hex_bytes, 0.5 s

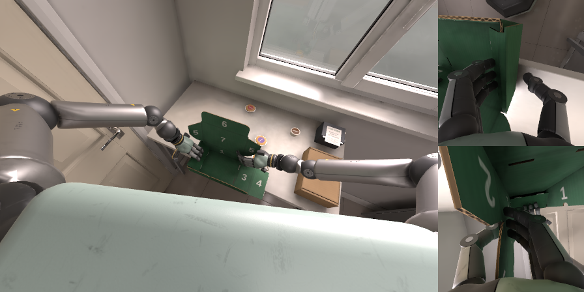R 102 668 314, -85 39 36, -42 -8 -90, 0, tips 0 -18 142, 23 -4 144, 0 -3 143, -23 -3 143. L -131 701 335, 35 94 -3, -85 33 40, 48, tips 0 31 145, 23 -35 147, 0 -34 146, -23 -31 147. Base. Head 7 61. Camera 754, 0 88 48, 100 0 0

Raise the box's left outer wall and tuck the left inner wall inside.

8027FE7FD800800800FFF8008008008008008008008008008008008008177C68FC4667F1802F4F8006B77838008B07D38008BD7DB80089D7CF800800800800800
